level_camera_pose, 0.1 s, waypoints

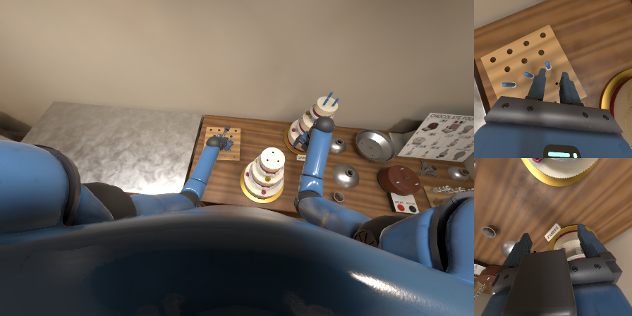R 349 744 389, 0 100 0, -68 0 73, 94. L -51 849 514, 27 80 54, 79 14 -60, 30. Base. Camera 979, 0 90 43, 100 0 0
R587686347500600500432500573094 L487712378527580554579514440030 B500500500

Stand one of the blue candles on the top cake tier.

R587686347499600501431499573094 L489717390528578556590500456030
